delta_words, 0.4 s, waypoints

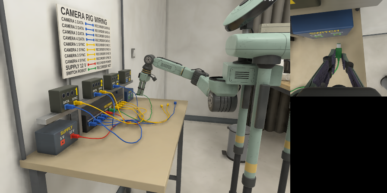R -29 315 1456, -25 96 10, 37 0 93, 17. Base. Camera 381, 0 23 97, 100 0 0

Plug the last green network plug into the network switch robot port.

R left 12 down 15 away 6 ccw 6 close 17 B500500500
